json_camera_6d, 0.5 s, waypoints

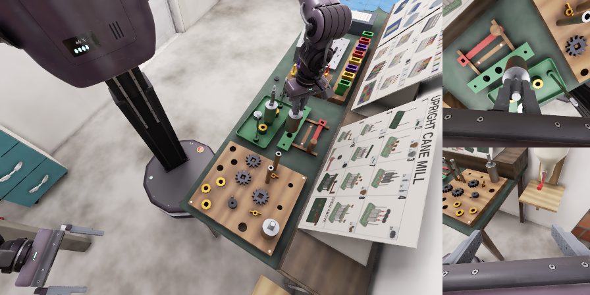R -319 273 516, 87 29 41, -5 86 -50, 110. L 262 -136 725, 9 51 86, -95 29 -7, 16. Base. Camera 766, -9 -51 -86
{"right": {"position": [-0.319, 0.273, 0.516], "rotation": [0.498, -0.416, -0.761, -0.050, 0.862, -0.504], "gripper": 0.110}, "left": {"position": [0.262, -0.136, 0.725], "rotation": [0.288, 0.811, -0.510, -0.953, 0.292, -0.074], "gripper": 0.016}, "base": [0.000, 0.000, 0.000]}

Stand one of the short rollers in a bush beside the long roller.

{"right": {"position": [-0.320, 0.273, 0.516], "rotation": [0.494, -0.424, -0.759, -0.040, 0.861, -0.508], "gripper": 0.110}, "left": {"position": [0.256, -0.235, 0.776], "rotation": [0.383, 0.780, -0.495, -0.920, 0.373, -0.123], "gripper": 0.007}, "base": [0.000, 0.000, 0.000]}
